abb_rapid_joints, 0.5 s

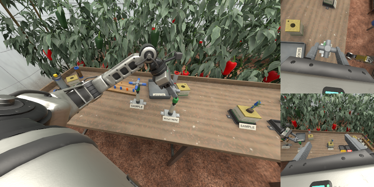R joints 36 75 43 143 -82 94 19, 296 -289 491, 93 24 -29, 33 -88 35, 110. L joints 49 36 -37 110 -106 84 -15, 472 87 195, 25 -58 -78, -92 -39 -1, 54. Torso joints 462. Base. Head 32 44. Camera 110 44 489, 61 39 -69, 54 -84 0
T_ROB_R: MoveAbsJ [36.3,75.0,43.5,142.6,-82.4,93.9,18.6], vmax, fine, tool0;
T_ROB_R: g_MoveTo 110.0;
T_ROB_L: MoveAbsJ [48.6,36.1,-36.9,109.6,-106.2,83.9,-14.6], vmax, fine, tool0;
T_ROB_L: g_MoveTo 53.8;
Set_torso [461.9];
Set_base [0.0,0.0,0.0];
Set_head [32.4,43.8];

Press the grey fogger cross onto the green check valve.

T_ROB_L: MoveAbsJ [48.4,32.8,-39.9,106.7,-109.8,81.5,-14.8], vmax, fine, tool0;
T_ROB_L: g_MoveTo 43.5;
